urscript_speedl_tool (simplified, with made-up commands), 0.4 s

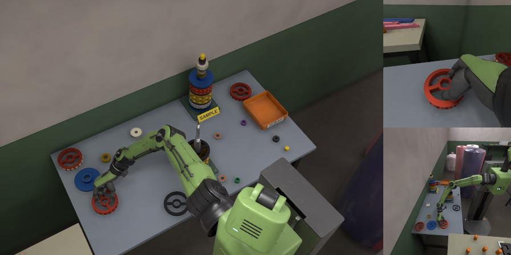R -340 1571 743, 3 85 -53, -100 0 -5, 19, tips 15 23 124, 15 70 125, 7 44 72, -10 40 64. Base. Camera 1590, 1 81 58, 100 -2 0

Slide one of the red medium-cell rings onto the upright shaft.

speedl(in_tool([0.019, 0.001, -0.028, 0.10, 0.00, -0.15]), a=5)
rq_move(247)
set_thumb([0.003, 0.015, -0.004])
set_index([0.004, -0.012, -0.004])
set_middle([0.000, 0.000, -0.007])
set_ring([0.000, 0.000, -0.007])
set_base([0.000, 0.000, 0.000])
